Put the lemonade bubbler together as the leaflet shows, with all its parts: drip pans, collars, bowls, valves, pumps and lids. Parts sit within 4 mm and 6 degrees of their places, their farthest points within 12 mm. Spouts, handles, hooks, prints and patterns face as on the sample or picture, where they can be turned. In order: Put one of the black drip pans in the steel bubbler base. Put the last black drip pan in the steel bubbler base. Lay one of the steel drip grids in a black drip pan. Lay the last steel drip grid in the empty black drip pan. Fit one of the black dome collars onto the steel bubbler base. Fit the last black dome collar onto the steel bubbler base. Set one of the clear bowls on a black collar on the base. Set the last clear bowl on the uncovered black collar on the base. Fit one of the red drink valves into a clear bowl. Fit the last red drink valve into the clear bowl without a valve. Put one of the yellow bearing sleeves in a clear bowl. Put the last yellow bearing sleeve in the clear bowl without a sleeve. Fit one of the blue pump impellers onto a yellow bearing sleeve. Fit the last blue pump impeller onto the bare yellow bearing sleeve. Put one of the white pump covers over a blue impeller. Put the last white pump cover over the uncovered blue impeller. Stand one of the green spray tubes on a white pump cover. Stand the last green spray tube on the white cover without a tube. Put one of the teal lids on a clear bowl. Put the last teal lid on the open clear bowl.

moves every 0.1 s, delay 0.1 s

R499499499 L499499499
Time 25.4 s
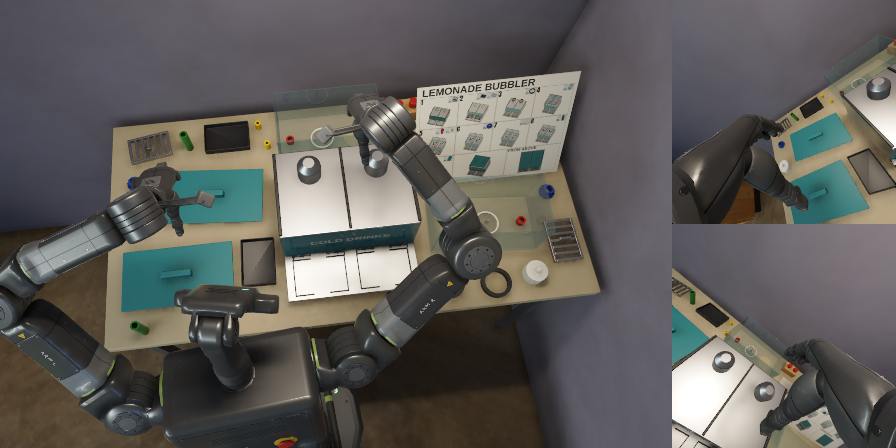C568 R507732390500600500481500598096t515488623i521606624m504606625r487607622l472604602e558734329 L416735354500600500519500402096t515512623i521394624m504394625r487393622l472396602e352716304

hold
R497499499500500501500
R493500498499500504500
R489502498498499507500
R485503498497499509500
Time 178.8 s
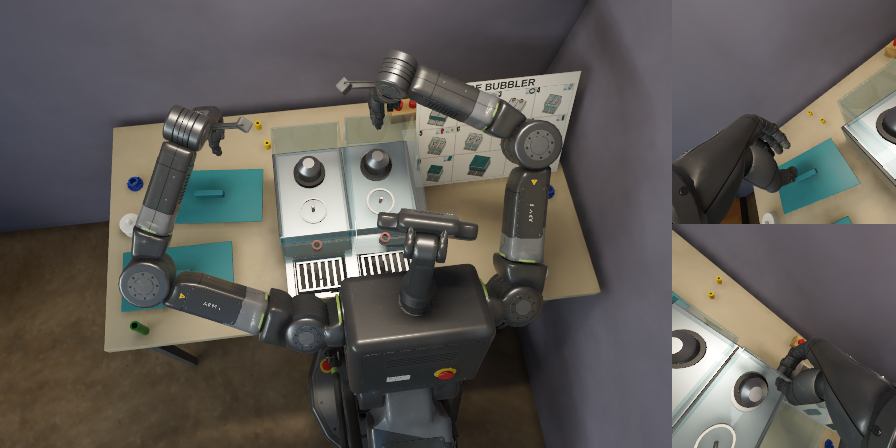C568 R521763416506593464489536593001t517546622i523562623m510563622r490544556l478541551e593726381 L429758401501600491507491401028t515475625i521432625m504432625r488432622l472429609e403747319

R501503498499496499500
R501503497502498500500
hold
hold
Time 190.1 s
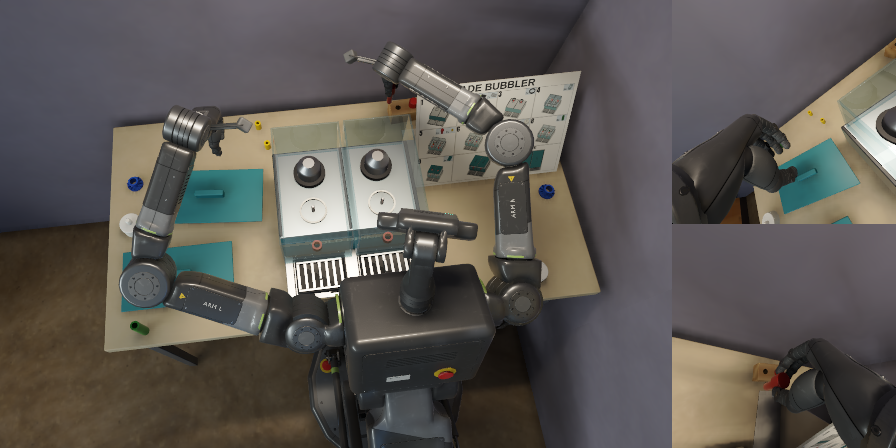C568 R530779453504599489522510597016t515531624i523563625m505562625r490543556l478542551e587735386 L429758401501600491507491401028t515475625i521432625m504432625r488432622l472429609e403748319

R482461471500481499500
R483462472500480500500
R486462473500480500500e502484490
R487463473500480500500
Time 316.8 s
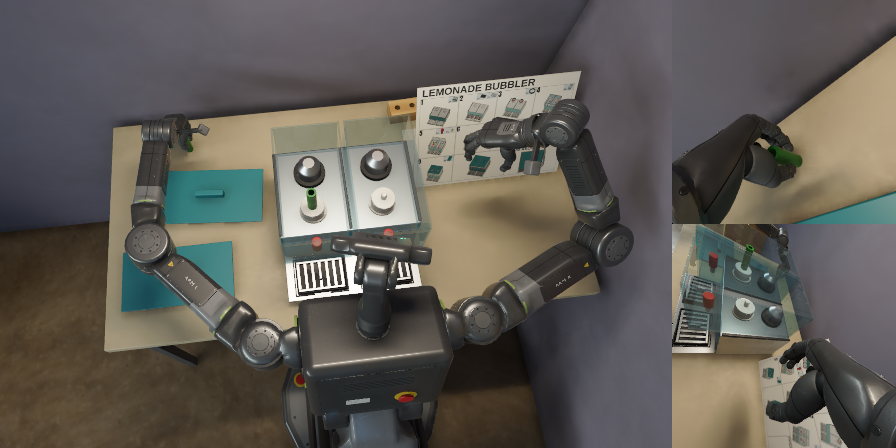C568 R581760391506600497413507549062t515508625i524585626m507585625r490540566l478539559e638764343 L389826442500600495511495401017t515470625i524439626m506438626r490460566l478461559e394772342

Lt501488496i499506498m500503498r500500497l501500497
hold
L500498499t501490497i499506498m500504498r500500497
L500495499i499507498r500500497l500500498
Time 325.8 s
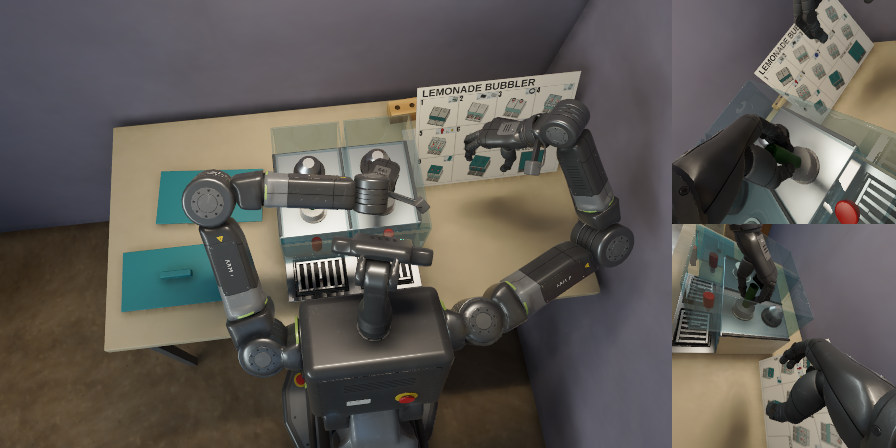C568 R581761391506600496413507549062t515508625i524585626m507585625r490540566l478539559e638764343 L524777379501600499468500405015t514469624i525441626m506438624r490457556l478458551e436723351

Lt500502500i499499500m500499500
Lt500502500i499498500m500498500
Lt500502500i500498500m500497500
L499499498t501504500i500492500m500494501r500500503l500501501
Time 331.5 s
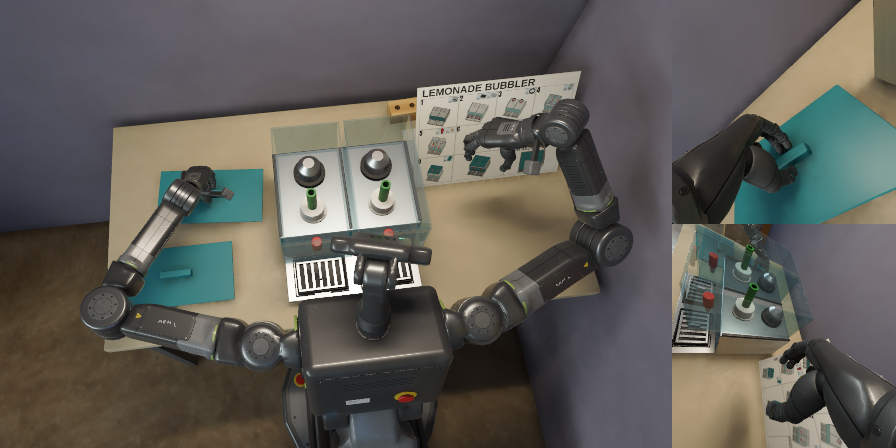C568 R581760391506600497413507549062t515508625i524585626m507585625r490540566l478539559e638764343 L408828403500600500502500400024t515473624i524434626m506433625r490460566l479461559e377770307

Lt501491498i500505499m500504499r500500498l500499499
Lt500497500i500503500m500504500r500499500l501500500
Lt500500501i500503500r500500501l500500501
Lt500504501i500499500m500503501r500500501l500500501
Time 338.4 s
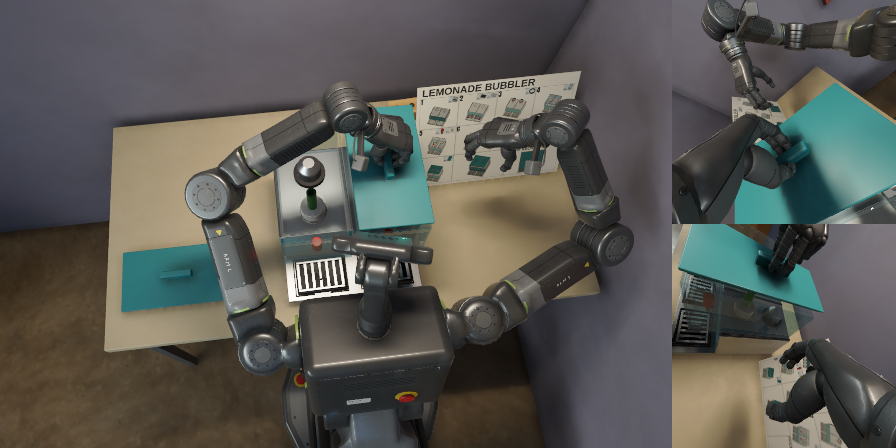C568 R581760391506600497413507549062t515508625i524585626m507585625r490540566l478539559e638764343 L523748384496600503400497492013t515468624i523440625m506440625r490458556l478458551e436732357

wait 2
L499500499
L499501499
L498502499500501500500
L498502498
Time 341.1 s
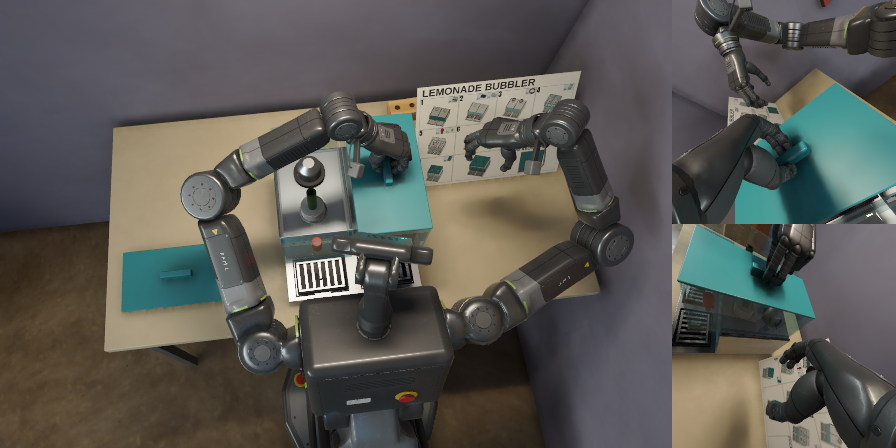C568 R581760391506600497413507549062t515508625i524585626m507585625r490540566l478539559e638764343 L524755384500600501400500493018t515470625i524437625m506437625r490458556l478458551e432737359

Lr500502503l501503503
Lr500501506l500501504
Li500498500r500501504l500501503
R501494499 L499493499m500499500r500500503l500500505
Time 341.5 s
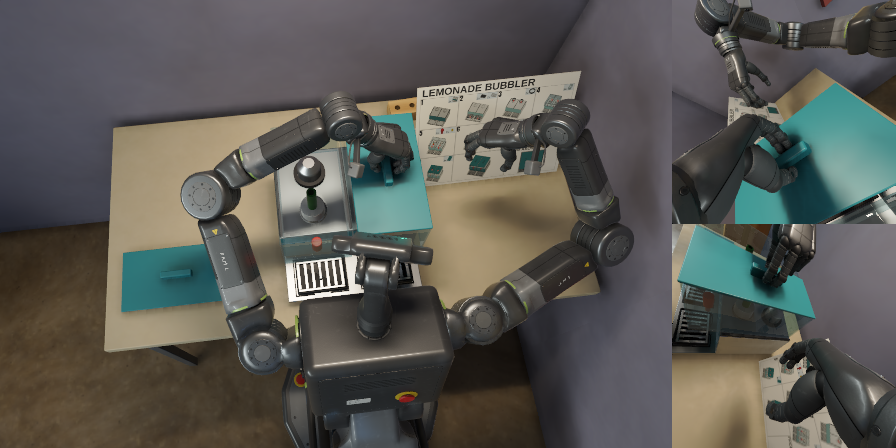C568 R581760391506600497413507549062t515508625i524585626m507585625r490540566l478539559e638764343 L524755384500600501400500493027t515475625i524432625m507432625r490460561l478460555e432737359

R504490499 L498485499500499500500m500499500r500500502
R515490502 L488478497500495500500t500502500i500498500m500498500r500500502l501500504
R529494504 L475477496500490500500m500498500r500500502e484487486
R538498506 L463485496500486500500r500500502e470490480
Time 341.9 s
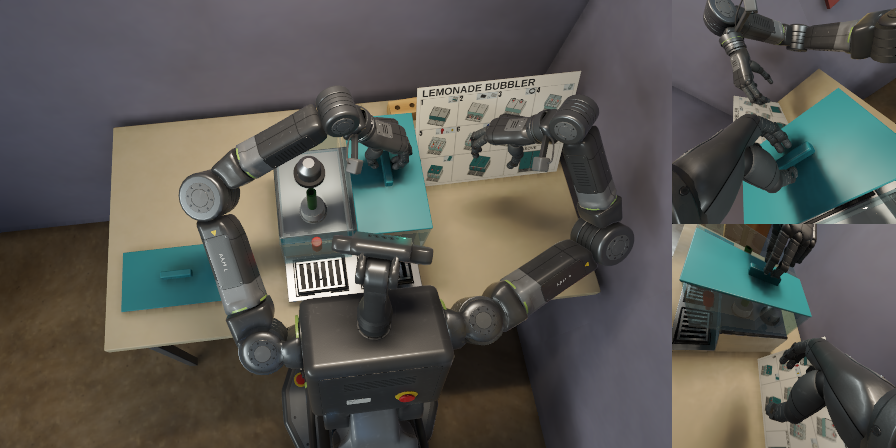C568 R590758392506600496413507549062t515508625i524585626m507585625r490540566l478539559e639764342 L517747383500600501401500483031t515476625i524430625m507430625r490460564l479461559e430733356

R541499506 L457495495500483500500r500500502
R537501506 L453502495500481500500
R528503504 L453504495500481500500
R516505502500499499500 L453504495500481500500e464504473
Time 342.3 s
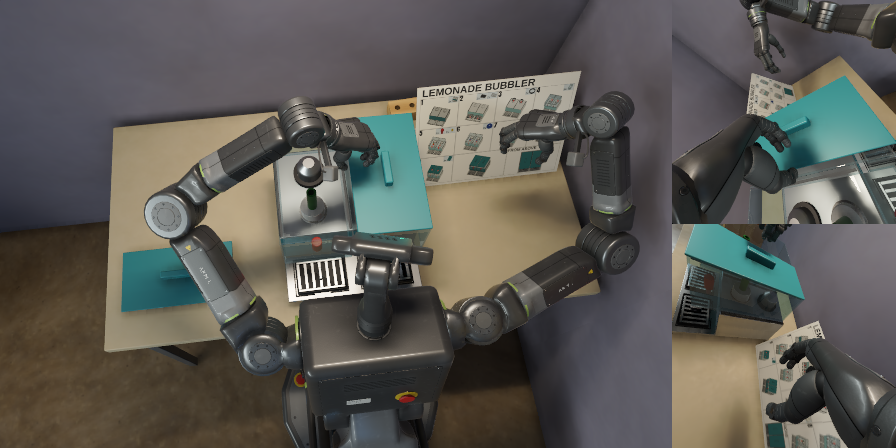C568 R604759394505600496413507548062t515508625i524585626m507585625r490540566l478539559e641765339 L498748382500600501410501457031t515477625i524430625m507430625r490460566l479461560e413733346

R506505500 L453504495500481500500e467503471
R500503499 L454504495500481500500e470506472
L454504495500481500500e471509472
L454505495499482500500e474509472
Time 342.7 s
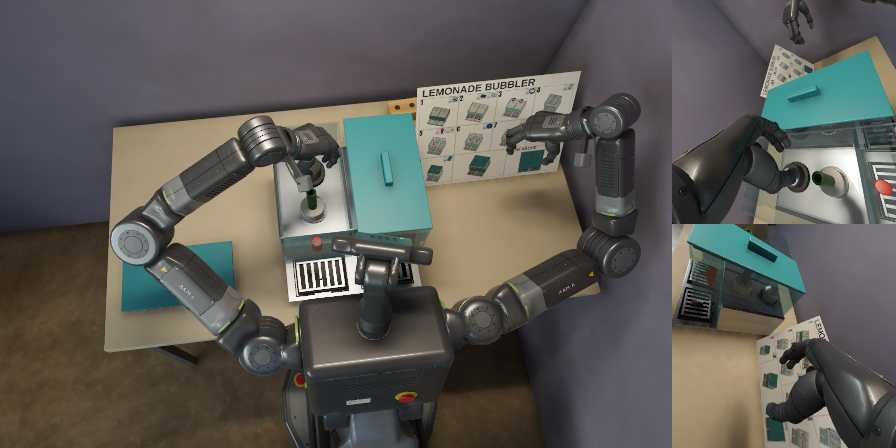C568 R605761394506600497412507548062t515508625i524585626m507585625r490540566l478539559e641766338 L481750381500600501423501436031t515477625i524430625m507430625r490460566l479461560e399736334

L454504495499482501500
R500499499 L454504494500481501500
L454505494500481500500
L455510495500482500500
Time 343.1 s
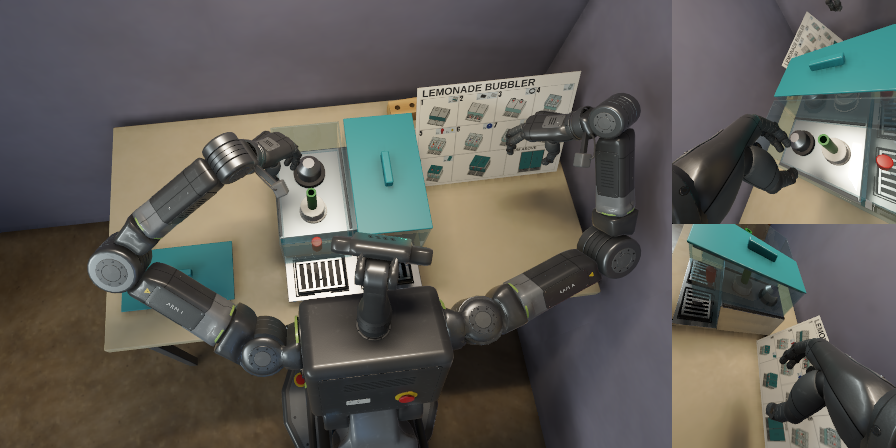C568 R605760394506600497412507548062t515508625i524585626m507585625r490540566l478539559e642766337 L462752379500600501443501418031t515477625i524430625m507430625r490460566l479461560e389741322

L456516496500482500500
L461527496500484501500e483520473
L466537496500486501500e484523473
L468543496500487500500e486527474
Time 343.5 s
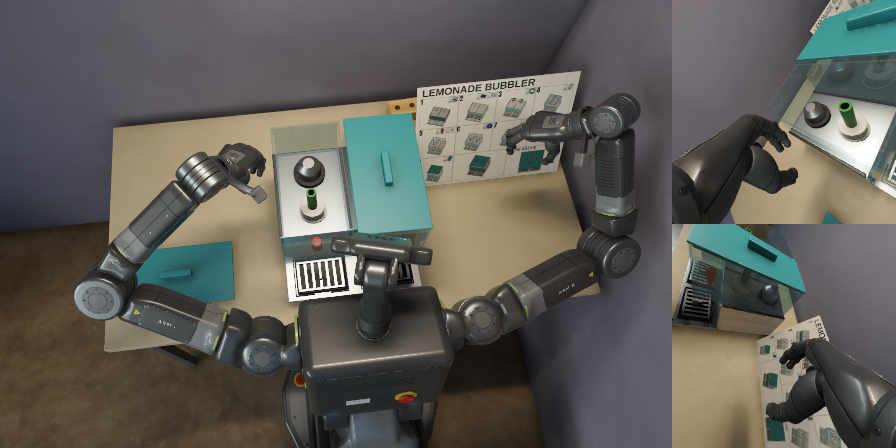C568 R605760394506600497412507548062t515508625i524585626m507585625r490540566l478539559e641766338 L445763378500600501464500407031t515477625i524430625m507430625r490460566l479461560e381750311

L469545496500488500500e487528473
L468546496500487500500
L468544496500487500500
L468545496500487500500
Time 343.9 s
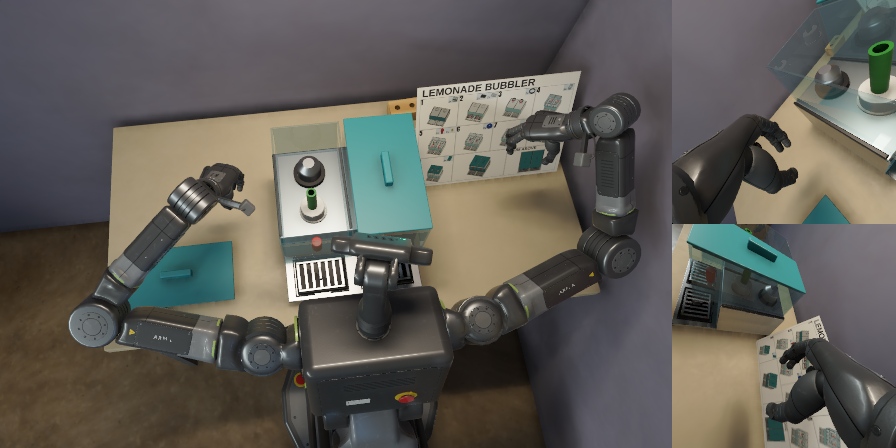C568 R605760394506600497412507548062t515508625i524585626m507585625r490540566l478539559e642765337 L430785377500600500485500401031t515477625i524430625m507430625r490460566l479461560e376762299

L469545497500487500500
L469545497500487500500
L469544496500487500500
L472540496500489501500
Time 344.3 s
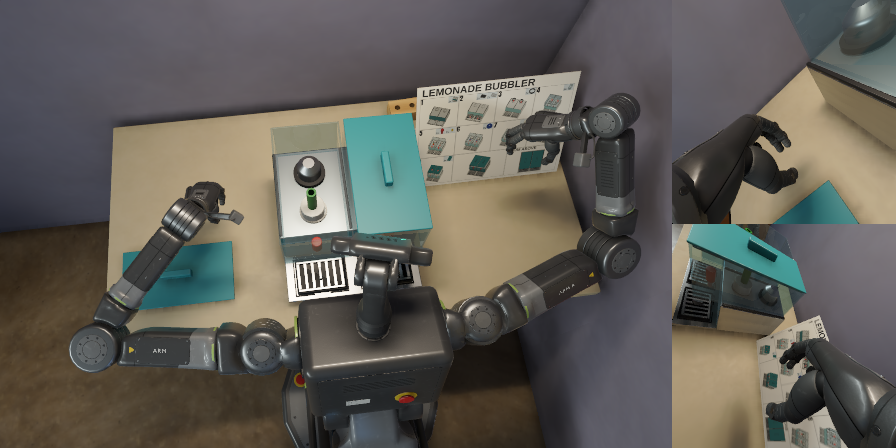C568 R605760394506600497412507548062t515508625i524585626m507585625r490540566l478539559e642765337 L419802376501600500501500400031t515477625i524430625m507430625r490460566l479461560e375771288

L477534497500491501500
L486524498500494500500
L494515499
L499506499
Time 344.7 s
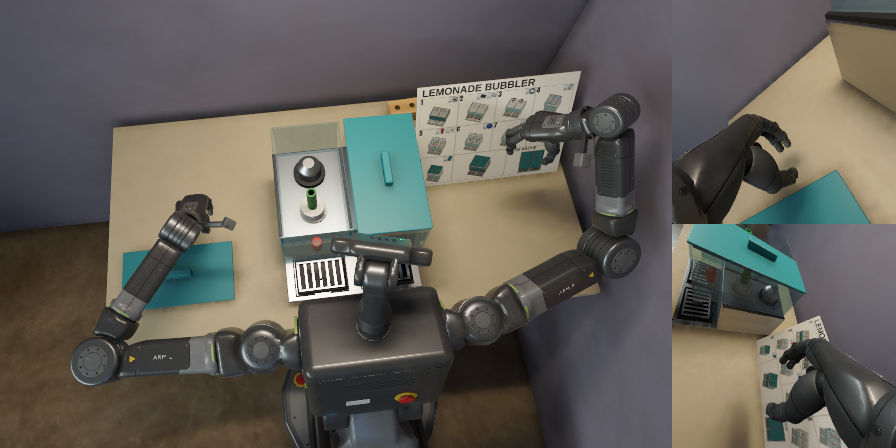C568 R605760394506600497412507548062t515508625i524585626m507585625r490540566l478539559e642765337 L412813376500600500510500401031t515477625i524430625m507430625r490460566l479461560e375773283

hold
hold
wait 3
R499499499 L501499500
hold
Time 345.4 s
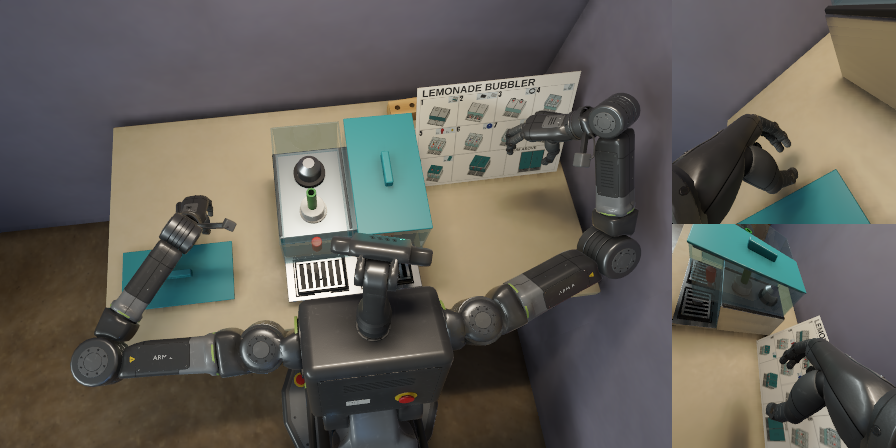C568 R605760394506600497412507548062t515508625i524585626m507585625r490540566l478539559e642765337 L412814376500600500510500401031t515477625i524430625m507430625r490460566l479461560e375773283

R499499499
hold
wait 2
B495504500
B485513500
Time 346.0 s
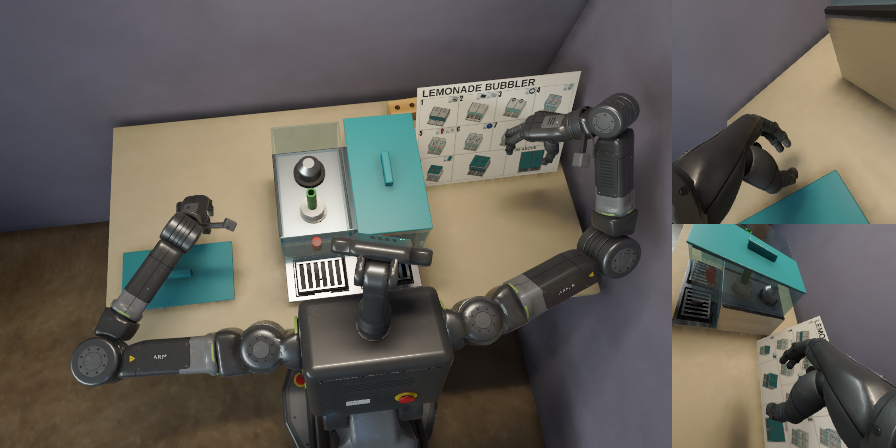C568 R605761394506600496412507548062t515508625i524585626m507585625r490540566l478539559e641765337 L412814376500600500510500401031t515477625i524430625m507430625r490460566l479461560e375773282

B473524500
B464532501
L497499496 B460535501
B459535501
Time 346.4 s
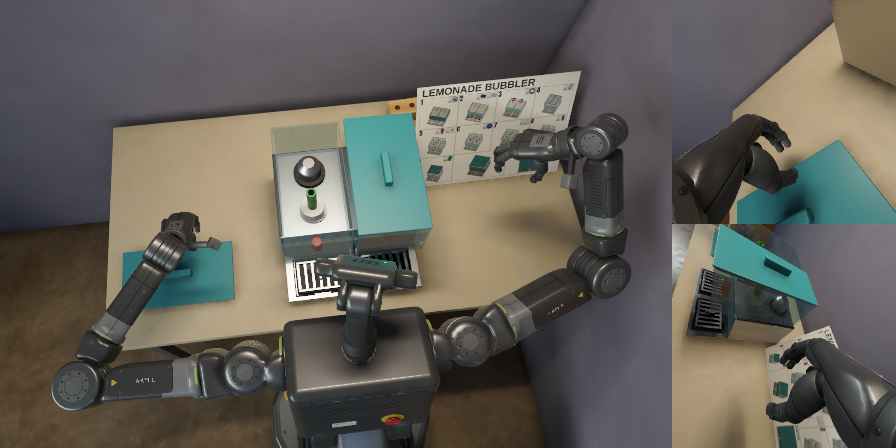C568 R591760375506600497412507548062t515508625i524585626m507585625r490540566l478539559e630765321 L399814356500600500511500401031t515477625i524430625m507430625r490460566l479461560e364773266

B464532500
B471525500
B483515500
hold
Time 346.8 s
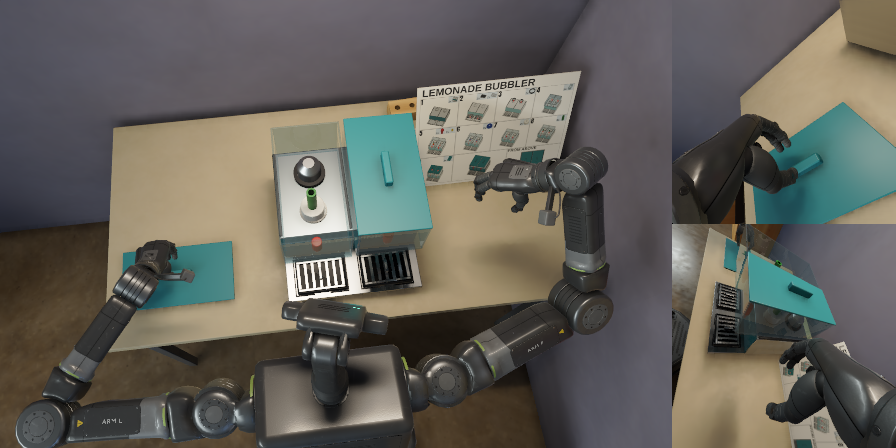C568 R582760363507600497412507548062t515508625i524585626m507585625r490540566l478539559e620765308 L390814344501600500511500401031t515477625i524430625m507430625r490460566l479461560e354773253

hold
hold
hold
hold
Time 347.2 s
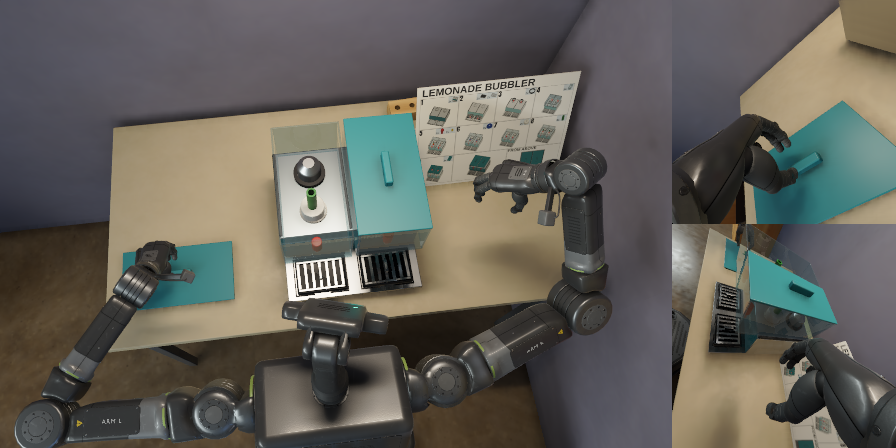C568 R584761365506600496412507548062t515508625i524585626m507585625r490540566l478539559e620766308 L391814346500600500511500401031t515477625i524430625m507430625r490460566l479461560e354773253

hold
hold
hold
hold
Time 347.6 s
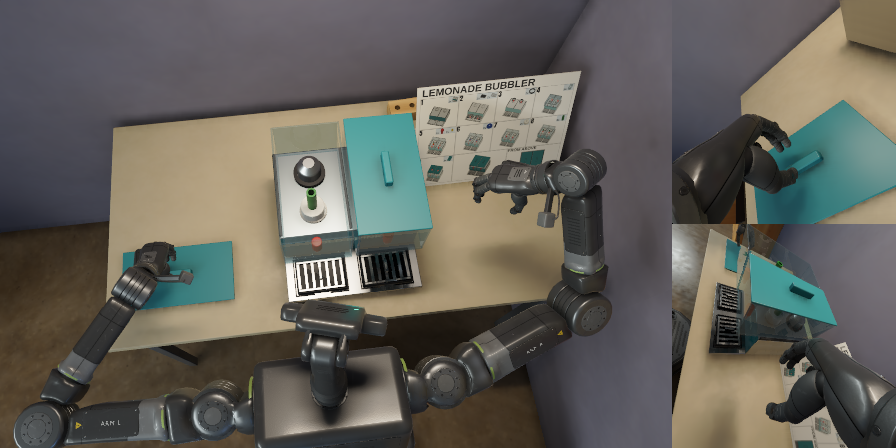C568 R583760365506600497412507548062t515508625i524585626m507585625r490540566l478539559e620765308 L391814346500600500511500401031t515477625i524430625m507430625r490460566l479461560e354773253

hold
L500506499
L500514499
L500523499
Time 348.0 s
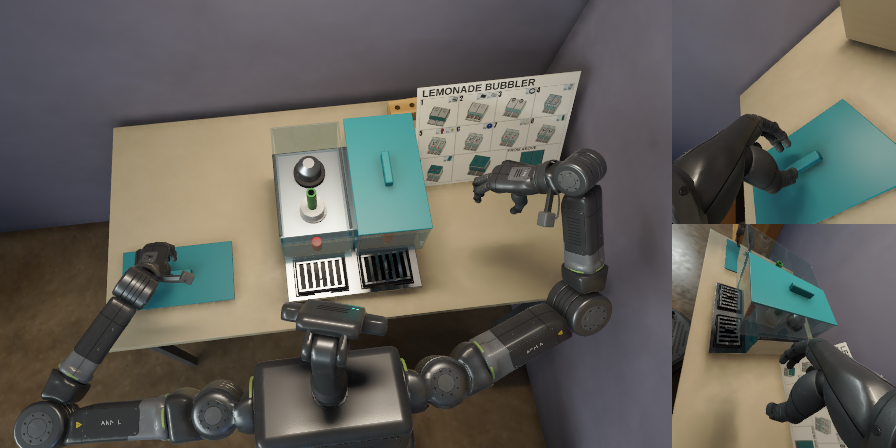C568 R583760364506600497412507548062t515508625i524585626m507585625r490540566l478539559e620765308 L391818346500600500511500401031t515477625i524430625m507430625r490460566l479461560e354773253

L500528498
L500525498
L500516498t500496500i500502500m500503500
L500508499t500495500i500504500m500505500
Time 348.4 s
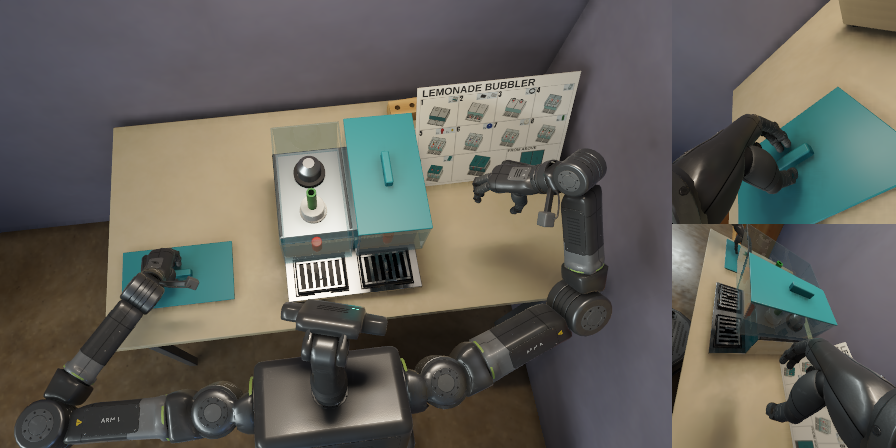C568 R583760364506600497412507548062t515508625i524585626m507585625r490540566l478539559e620765308 L391827345500600500511500401030t515476625i524431625m507430625r490460566l479461560e354774252

L500503499
L500500500t500496499i500501500m500502499
Lt501490497i499503499m500504498r500500498l500500498
Lt500496500i500504500m500505500r500500501l500501500
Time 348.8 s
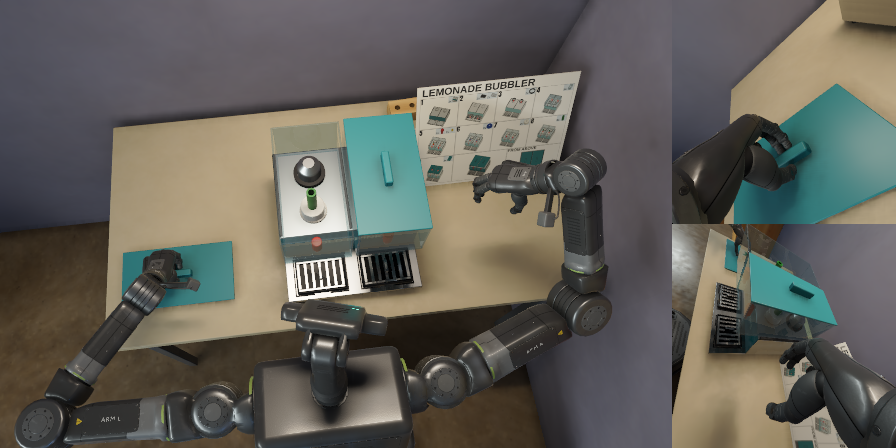C568 R583760364506600497412507548062t515508625i524585626m507585625r490540566l478539559e620765308 L391828345500600500511500401019t515469624i523434625m507435624r490460565l479461559e354774252

L500499499t500503501m500503501r500500501
Lm500498501l500500501
Li500504500
Li500504500
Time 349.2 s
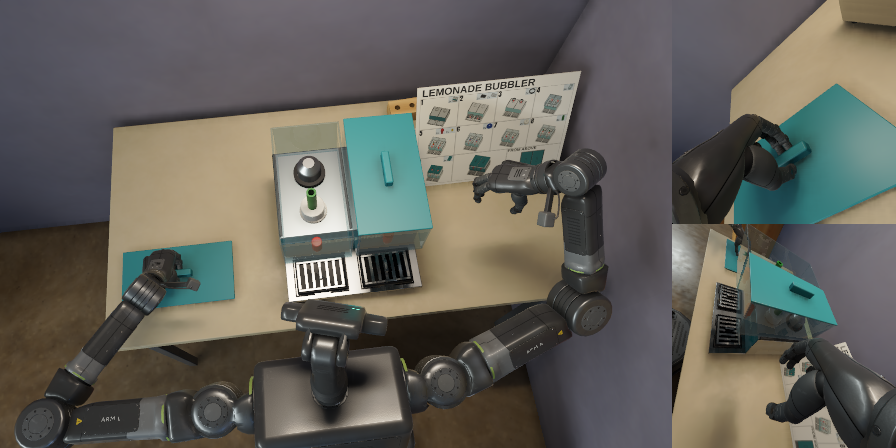C568 R583760364506600497412507548062t515508625i524585626m507585625r490540566l478539559e620765308 L391828345500600500511500401020t515472625i524438625m507435626r490460566l479461560e354774252

Lt500498500i500499500m500502500
Lt500490498i499502499m499506498r500500499l500500499
Lt501482495i499506498m499509497r500500497l501500497
Lt502480493i499509497m499509496
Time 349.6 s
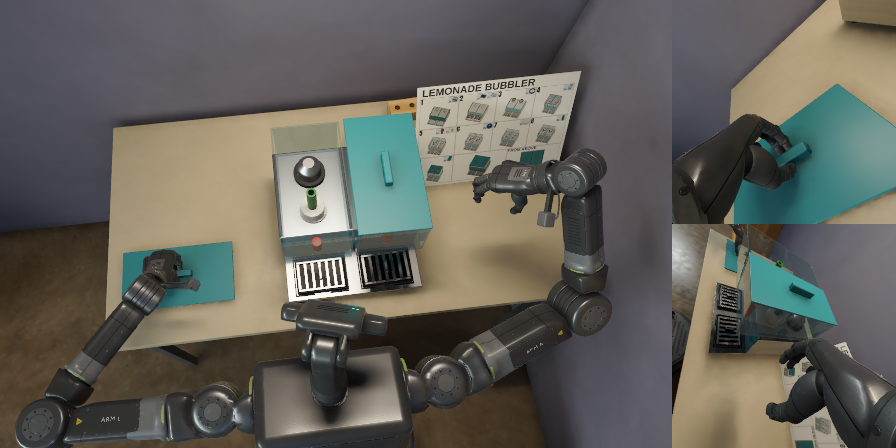C568 R583760364506600497412507548062t515508625i524585626m507585625r490540566l478539559e620765308 L391828345500600500511500401013t515467624i523439625m506439625r490460564l479461558e354774252

Lr500500497l501499497
L500497500i498510497m500509497r500500497l501500497
L500493499r500500497l500500498
L500488499r500500497l500500498
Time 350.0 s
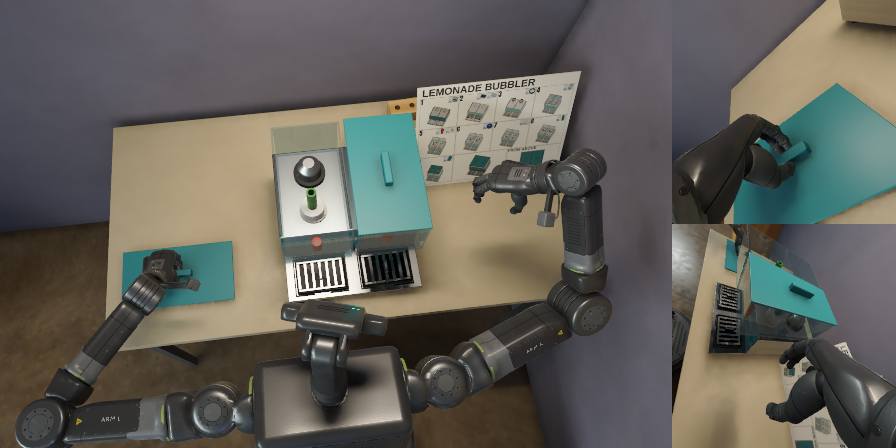C568 R583760365506600497412507548062t515508625i524585626m507585625r490540566l478539559e620766308 L391827345500600500511500401013t515467624i523439625m506439625r491460561l479461555e354774252

L500484499r500500497l500500498
L500485500
L500489500r499499498l500499498
L500494500
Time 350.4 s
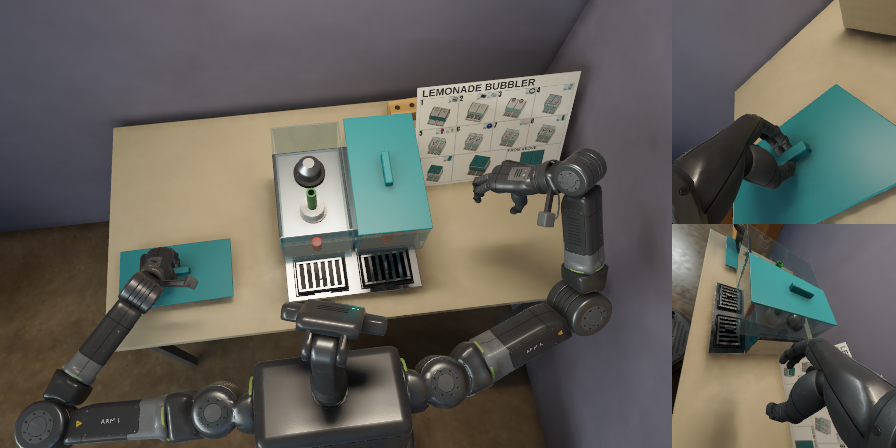C568 R583760364506600497412507548062t515508625i524585626m507585625r490540566l478539559e620765308 L391822345500600500511500401013t516467624i523439625m506439625r490459558l479460552e354774252

L500497499
Lt501483494r500499499l500499499
hold
hold
L503490500500502500500r500498499l500499500
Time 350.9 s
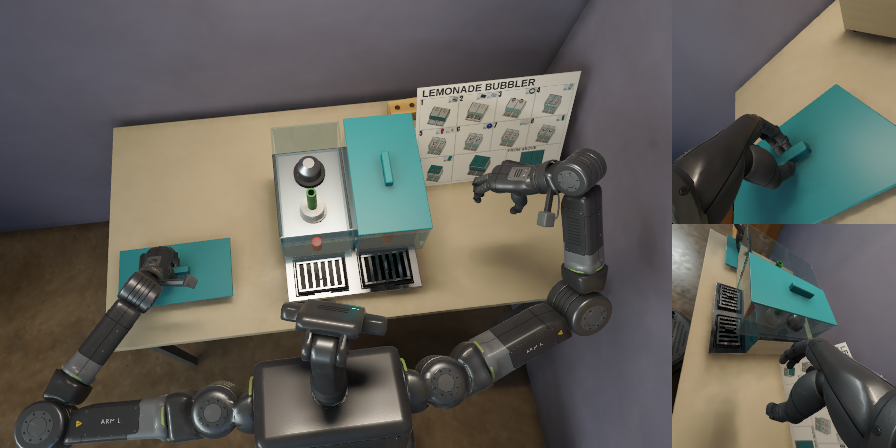C568 R583760364506600497412507548062t515508625i524585626m507585625r490540566l478539559e620765308 L391822345500600500511500401013t515467624i523439625m506439625r490458557l478459551e354774252

L507480502500503500500
L513466505500506500500
L517456506500509500500
L519448507500510501500
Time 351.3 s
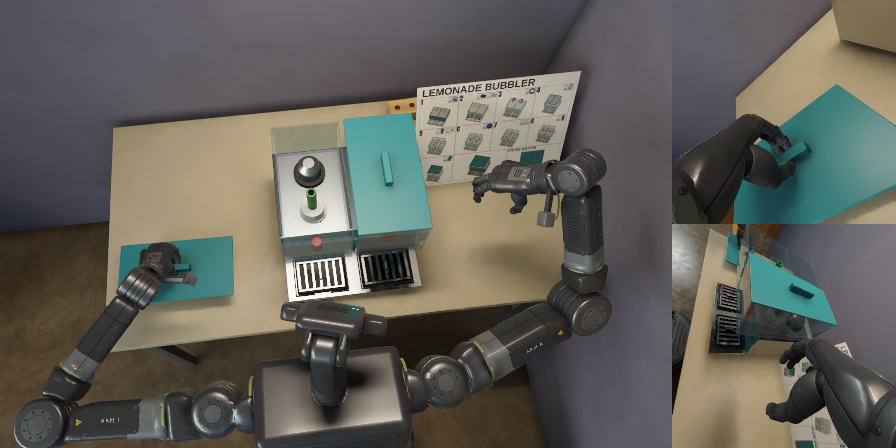C568 R583760364506600497412507548062t515508625i524585626m507585625r490540566l478539559e620765308 L395813347500600500504500400013t515467624i523439625m506439625r490457556l478458551e354772256

L520447507500510501500
L521446508500510500500e501483527
Re502498498 L521447507500510500500e503479527
L521445507500511500500e505476528
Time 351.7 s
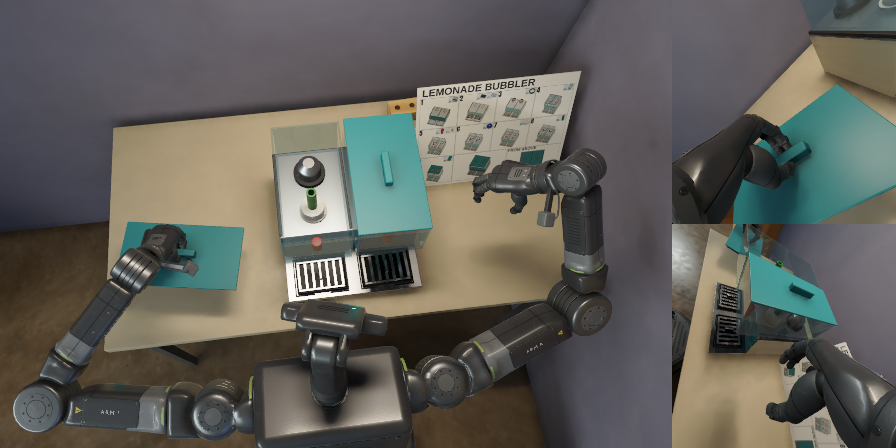C568 R583760365506600497412507548062t515508625i524585626m507585625r490540566l478539559e620765307 L403791350499600500489500401013t515467624i523439625m506439625r490457556l478458551e355765268

L520447507500511500500e507476528
L520446508500510500500
L520446507500510500500
L520446507500510500500
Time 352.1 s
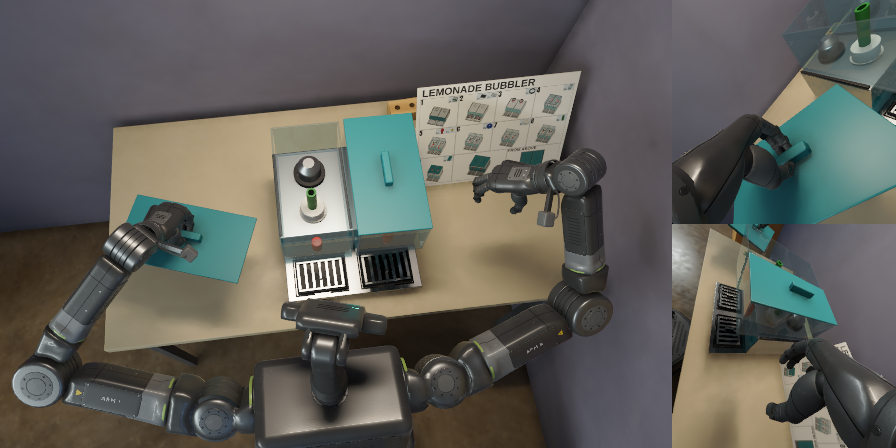C568 R583760365506600497412507548062t515508625i524585626m507585625r490540566l478539559e620765307 L412769353499600500474499403013t515467624i523439625m506439625r490457556l478458551e359754280

L521449507501511500500
L525458509501513500500
L530468511500515500500e518479526
L533482513500517500500e518483525
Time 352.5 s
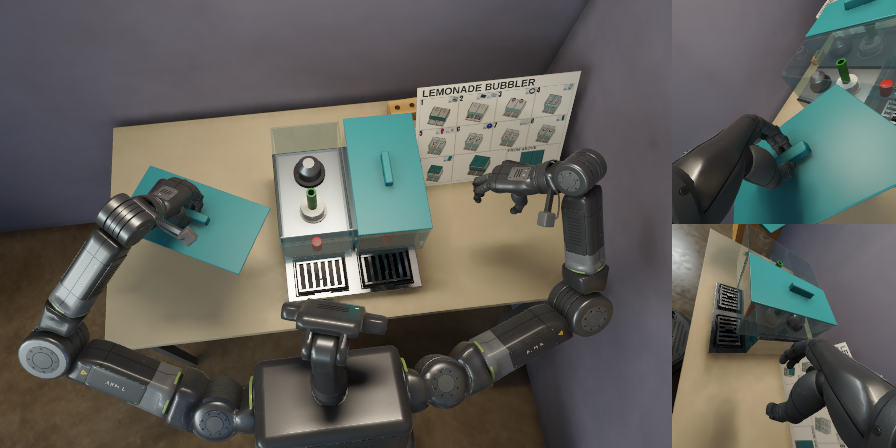C568 R583760364506600497412507548062t515508625i524585626m507585625r490540566l478539559e620765307 L422750357499600500457500410013t515467624i523439625m506439625r490457556l478458551e366744292

L535493513501518500500e517490525
L537498514501519500500e518493527
Re498502504 L537498514501519500500
L537498513501519500500
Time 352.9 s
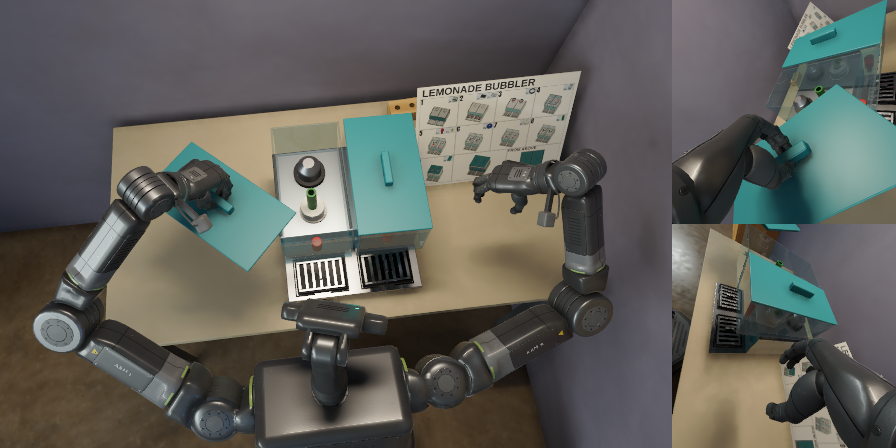C568 R583760365506600497412507548062t515508625i524585626m507585625r490540566l478539559e620765307 L439747364499600501432500426013t515467624i523439625m506439625r490457556l478458551e374740302

L537499513500519500500
L537497514500519500500
L536498514501519500500
L536498513501519500500e529498525
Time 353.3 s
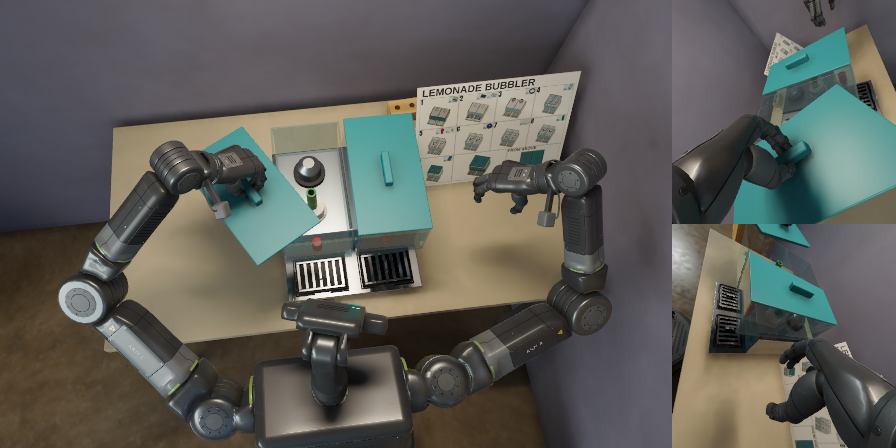C568 R584761365506600497412507548062t515508625i524585626m507585625r490540566l478539559e620766308 L453747369498600501416499445013t515467624i523439625m506439625r490457556l478458551e385739315

L536498513501519500500e532497524
L536498513501519500500e537498526
L536498513500519500500e540501525
L535498513500518499500e541500522
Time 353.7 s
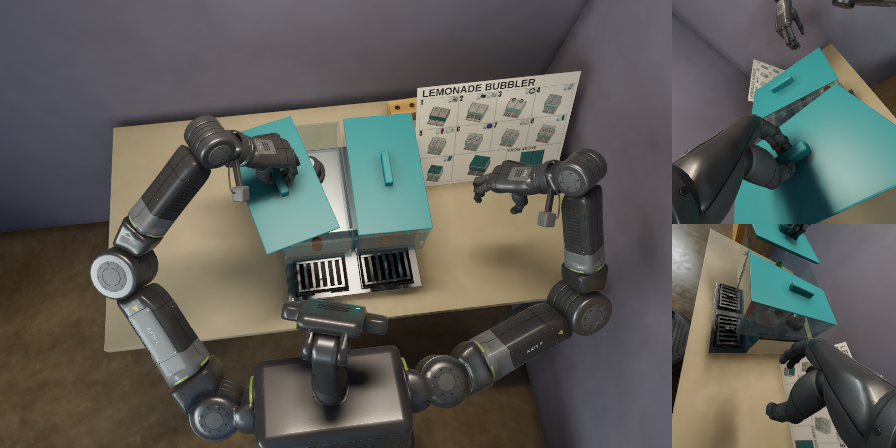C568 R584761364506600497412507548062t515508625i524585626m507585625r490540566l478539559e620766308 L469747375499600503404499471013t515467624i523439625m506439625r490457556l478458551e401738325

L531499511501516500500e539498517
L521501506501511500500
L510503502501506500500
hold
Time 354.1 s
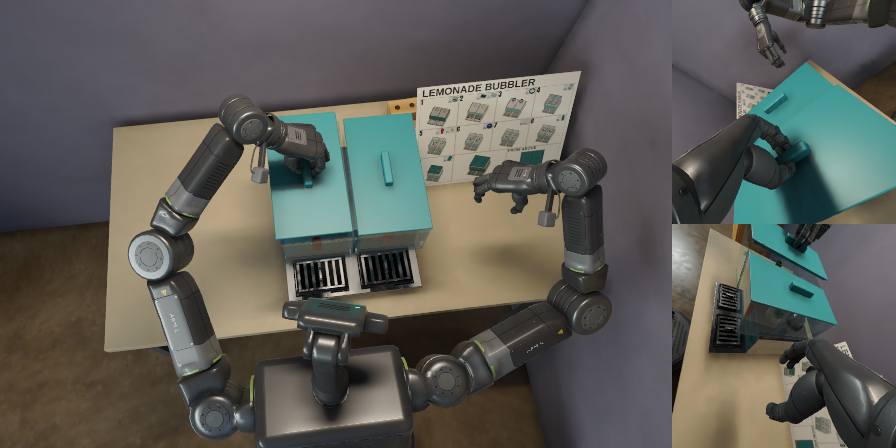C568 R584761365506600497412507548062t515508625i524585626m507585625r490540566l478539559e620766308 L481748379499600503400500491013t515467624i523439625m506439625r490457556l478458551e412738330

L499499499
hold
Lt501484495i499510496m499509495
hold
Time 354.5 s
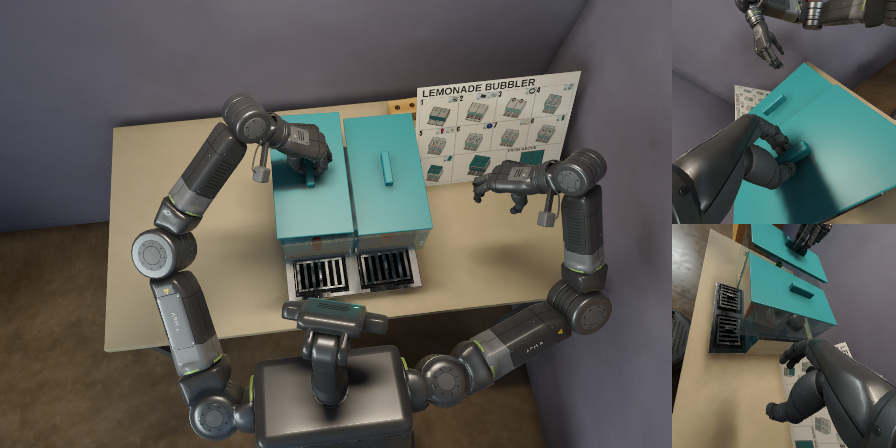C568 R583760365506600497412507548062t515508625i524585626m507585625r490540566l478539559e620766308 L481748380500600503400500491013t515467624i523439625m506439625r490457556l478458551e412739330

hold
hold
hold
hold
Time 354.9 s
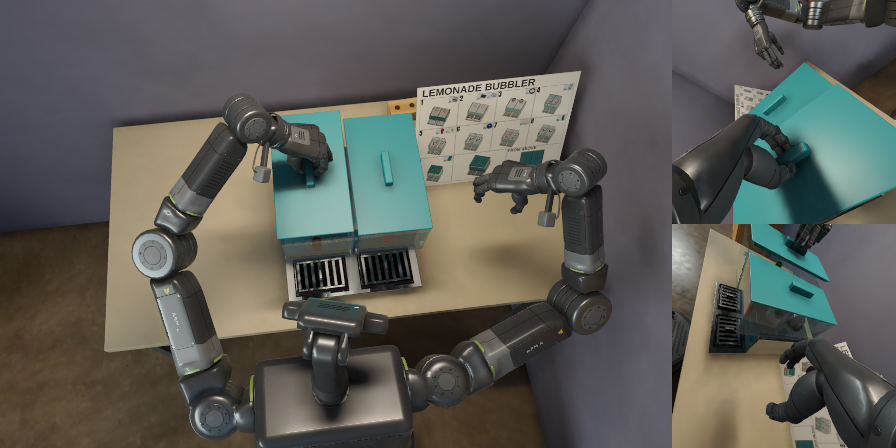C568 R584761365506600497412507548062t515508625i524585626m507585625r490540566l478539559e620766308 L481748380500600503400500491013t515468624i523440625m505440624r490457556l478458551e412739330

L498498498
hold
L498498498t501482494i499508497m500507497
hold
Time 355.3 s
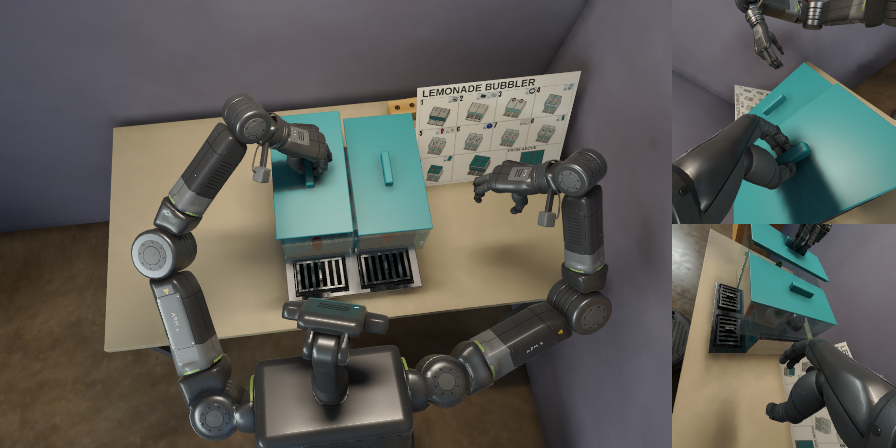C568 R584761365506600497412507548062t515508625i524585626m507585625r490540566l478539559e620766308 L481748379500600503400500491013t515468624i523440625m506440624r490457556l478458551e412739330

L499498498
hold
L499499498500500501500
L499501498499499502500
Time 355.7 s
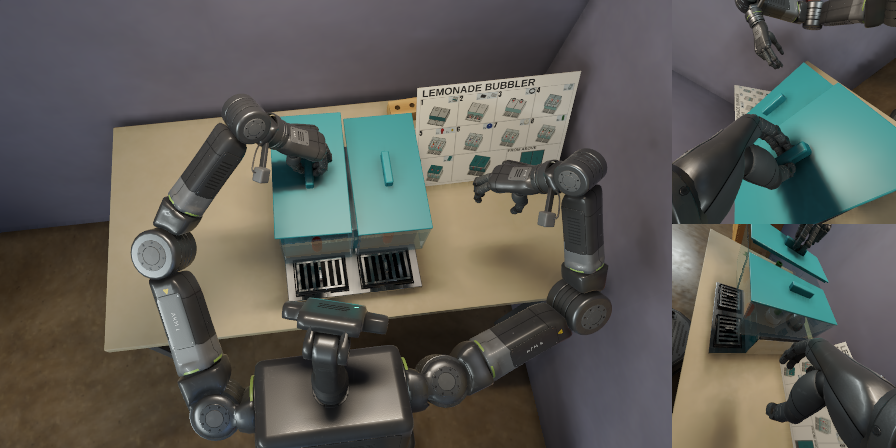C568 R584761365506600497412507548062t515508625i524585626m507585625r490540566l478539559e620766308 L481748379499600503400500491013t515468624i524440625m506440624r490457556l478458551e412739330

L499502498499499503500
L499502498499499504500
L500502498
L500503498
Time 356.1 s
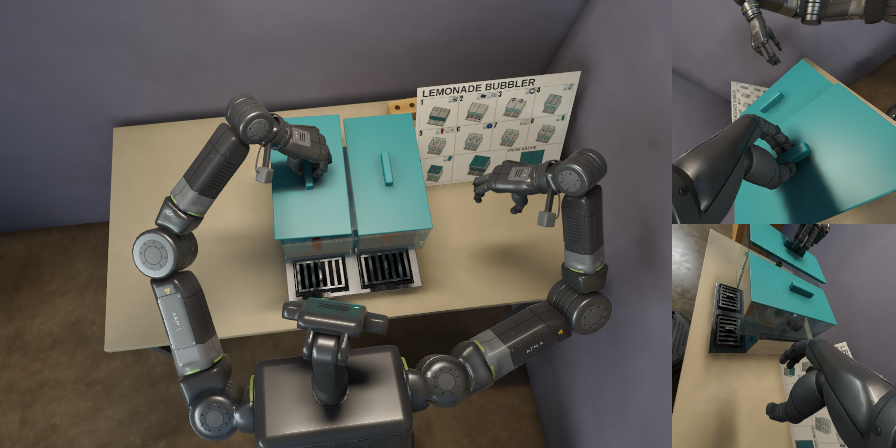C568 R584761365506600497412507548062t515508625i524585626m507585625r490540566l478539559e620766308 L481750379494600502401495490013t515468624i524440625m506440624r490457556l478458551e413738330

L499504499
L498504499
L500503498
L503501496
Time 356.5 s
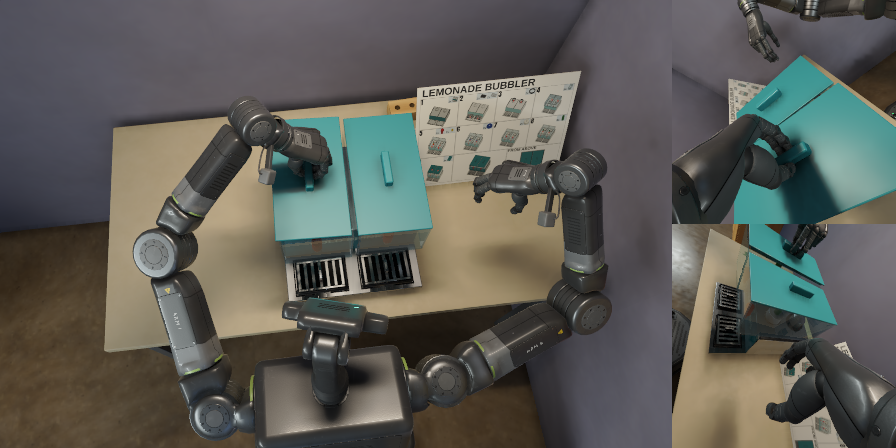C568 R583761365506600497412507548062t515508625i524585626m507585625r490540566l478539559e620766308 L481752379494600502401495490013t515468624i524440625m506440624r490457556l478458551e412740330

L503500495
L500501497499500498500
L497504499499500497500
L496506500499500497500
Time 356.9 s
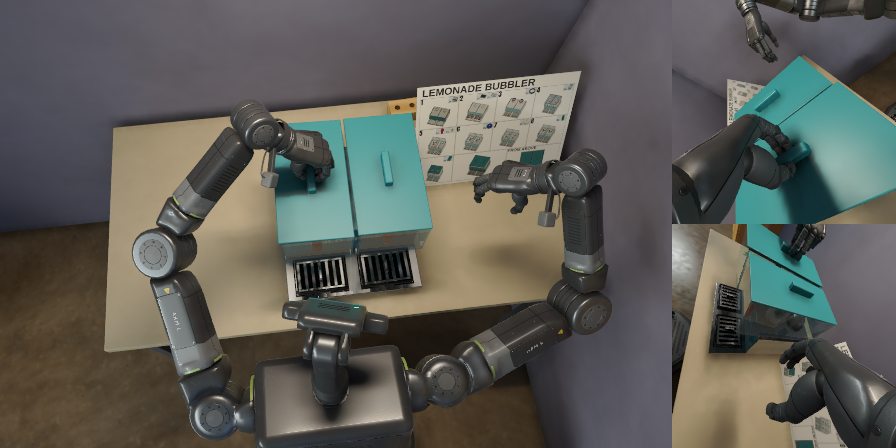C568 R584761364506600497412507548062t515508625i524585626m507585625r490540566l478539559e620766308 L482754378497600501401497490013t515468624i524440625m506440624r490457556l478458551e411741331

L497504499499500498500
hold
hold
hold
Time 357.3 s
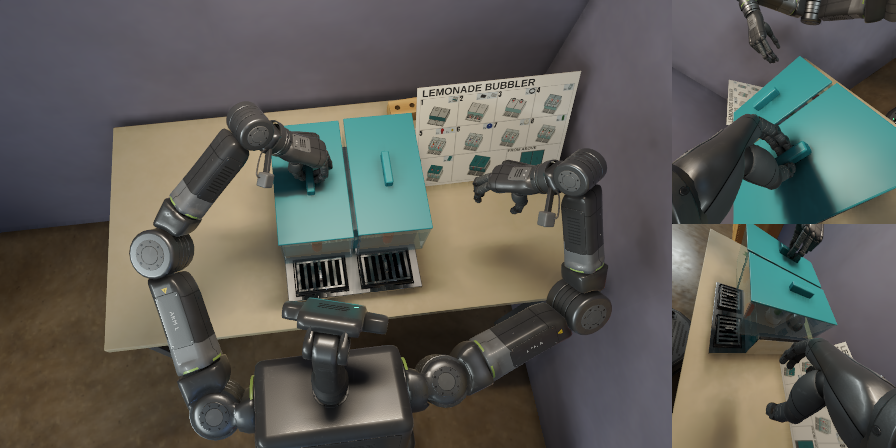C568 R584761365506600497412507548062t515508625i524585626m507585625r490540566l478539559e620766308 L481755379498600500401498490013t515468624i524440625m506440624r490457556l478458551e409743331

L499499499t501491498i499505499m500504499
L499498499t501500500i500501500m500501500
Lt500501500i500499500m500499500
Lt500501500i500498500m500498500
Lt500501500i500498500m500498500
Lt500502500i500497500m500497500
Lt500505500i500496500m500495500r500502503l501502502
